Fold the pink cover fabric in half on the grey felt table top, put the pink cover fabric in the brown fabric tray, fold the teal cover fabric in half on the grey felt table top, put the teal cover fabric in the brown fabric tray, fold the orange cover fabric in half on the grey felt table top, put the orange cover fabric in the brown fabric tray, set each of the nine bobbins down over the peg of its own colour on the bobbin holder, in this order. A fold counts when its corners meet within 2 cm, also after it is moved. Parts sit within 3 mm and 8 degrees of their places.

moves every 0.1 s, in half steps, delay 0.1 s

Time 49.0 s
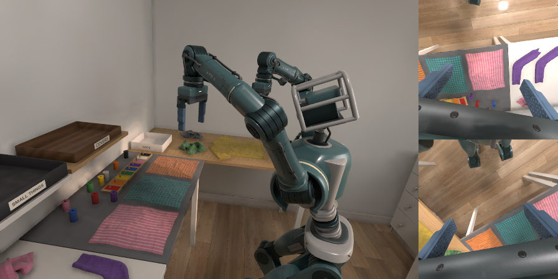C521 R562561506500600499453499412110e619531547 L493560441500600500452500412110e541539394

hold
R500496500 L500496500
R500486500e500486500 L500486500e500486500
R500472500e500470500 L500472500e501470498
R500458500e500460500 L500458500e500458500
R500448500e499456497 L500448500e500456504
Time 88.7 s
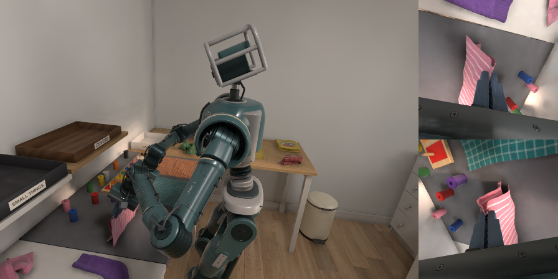C521 R430655486454589506588546489002e468610556 L423654436454589506412454511002e487612370

R532526498498500495500 L531526495498500495500
R530528497498500495500 L530528497498500495500
R528528498501500494500 L530528497499500493500
R530528497500500491500 L529528496499500493500
R530530497500500491500 L529528496499500493500
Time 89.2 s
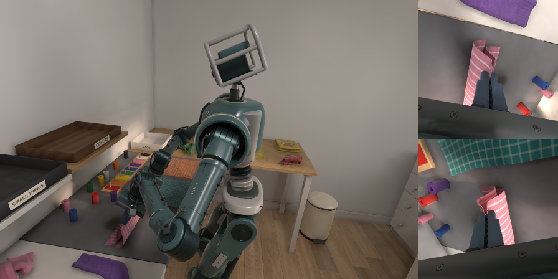C521 R438663485459591505590541489002e472615556 L431662435459591505410459511002e491612368

R529530496500500491500 L530530497500500491500
R529530496498500490500 L530530497499500488500
R530530497498500490500 L529530494499500488500
R530530497499500488500 L530528497499500488500
R530530497498500486500 L532528498498500486500
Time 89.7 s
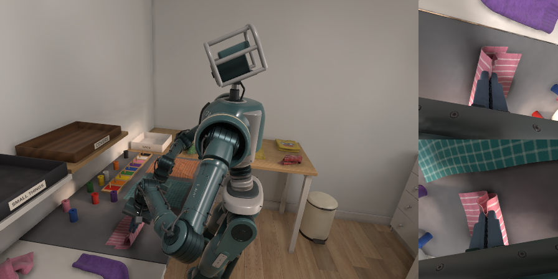C521 R446671484467594504594533489002e475619556 L439670434468595504406467512002e494613367

R530530497498500481500 L533530496497500483500
R530530497499500479500 L531532495498500481500
R531530495497500479500 L530532497498500477500
R530532497496500476500e507506499 L529530496497500474500
R527530499497500474500 L528528498497500474500
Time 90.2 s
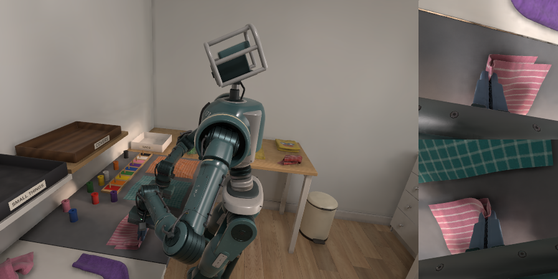C521 R455679483485599502598515488002e478623555 L448678433485599502402485512002e495615368

R521524499498500477500 L521524497497500479500
R514516498499500484500 L512516497497500483500
R507508499500500491500 L505508498
hold
hold
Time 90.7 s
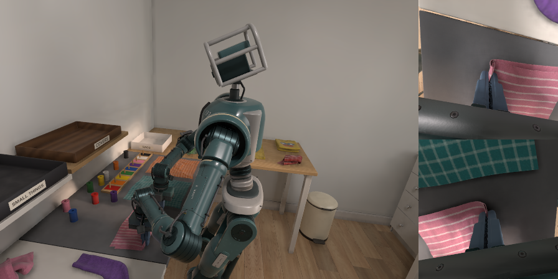C521 R458683483499600500599500488002e479623554 L452683433500600500401500512002e493617371

L500500500
R504508500501500498510 L500500500500500500510
R506508501501500498507 L504500500500500500507
R504504500500500500508 L507502499500500500509
R505502498 L509504500
R507502499500500500511 L509504500501500498513
